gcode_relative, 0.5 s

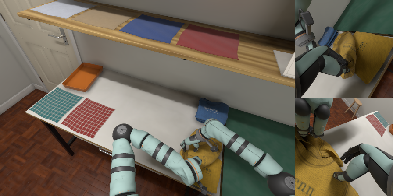R 527 84 877, -8 -23 -97, -19 96 -21, 36, tips 13 15 104, 18 63 105, 3 63 105. L 426 60 906, 0 0 -100, -95 31 0, 0, tips 11 -36 104, 18 -43 106, 4 -36 103. Base. Camera 117 202 1641, 64 22 -74, 38 -92 5

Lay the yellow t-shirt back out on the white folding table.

T1 G91 G1 X-0.1 Y0.2 Z-14.0 A-0.1 B-0.1 C0.0 S35.5
